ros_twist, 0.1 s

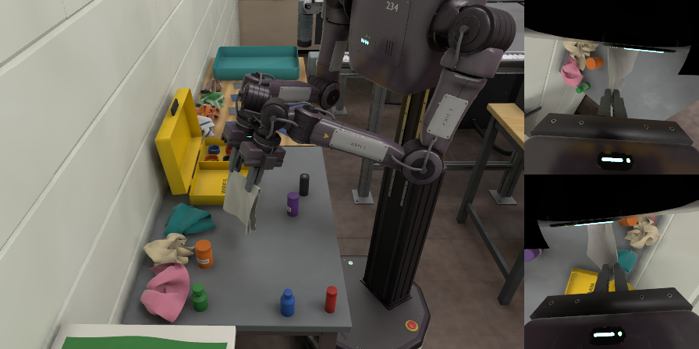R 494 -115 236, 34 -1 -94, 94 -2 34, 9. L 496 -13 235, 34 -1 -94, -94 1 -34, 4. Base. Camera 886 767 905, -39 -71 -59, -87 49 -2

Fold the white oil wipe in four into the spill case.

right_twist: {linear: {x: 0.000, y: 0.000, z: 0.000}, angular: {x: 0.00, y: 0.00, z: 0.00}}
right_gripper: {position: 0.005}
left_twist: {linear: {x: 0.000, y: 0.000, z: 0.000}, angular: {x: 0.00, y: 0.00, z: 0.00}}
left_gripper: {position: 0.000}
cmd_vel: {linear: {x: 0.005, y: -0.005}, angular: {z: -0.56}}
